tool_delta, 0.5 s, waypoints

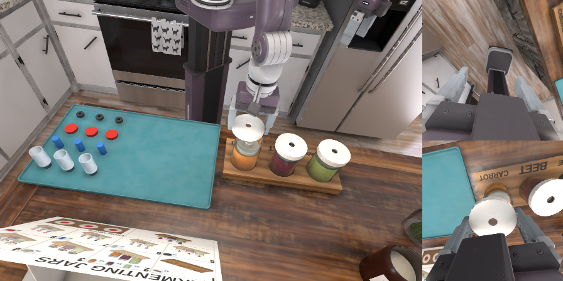R 136 458 446, -1 100 -1, 99 1 -11, 86. L 493 341 766, 0 100 0, -77 0 -63, 94. Base. Camera 641, 6 76 64, 100 -8 0

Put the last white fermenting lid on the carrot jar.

R500515502499500483491 L500500500500500500500 B500500500
